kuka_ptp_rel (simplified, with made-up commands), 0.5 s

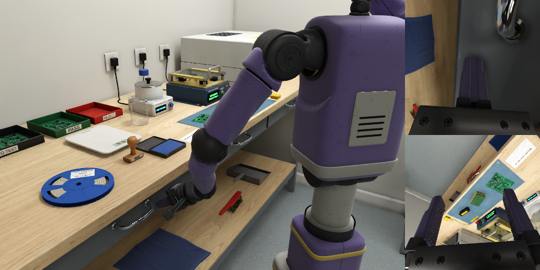R joints 151 -17 -145 29 -6 115 -144, 323 32 627, 1 0 -100, 0 100 0, 68. L joints 2 40 -46 61 -36 -53 37, 262 400 27, 49 67 -56, 40 40 83, 0. Torso joints 472. Camera -594 454 603, 91 -19 -38, -21 -98 1

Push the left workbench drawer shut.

R: PTP_REL {A1 0.66, A2 0.43, A3 0.12, A4 0.97, A5 0.08, A6 -0.31, A7 -0.02}
L: PTP_REL {A1 -10.00, A2 3.63, A3 0.65, A4 20.37, A5 0.91, A6 -13.57, A7 -2.69}
L: GRIP(37.3)
